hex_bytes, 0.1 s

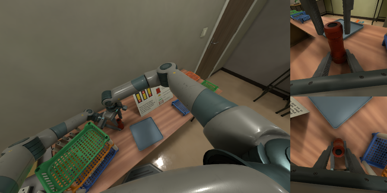R -198 662 340, 0 100 0, -37 0 -93, 50. L -199 757 341, 87 47 -13, -15 0 -99, 48. Base. Camera 777, 0 75 66, 100 0 0

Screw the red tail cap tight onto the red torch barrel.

8008008008008008009BB800800800800800800B3D800800800
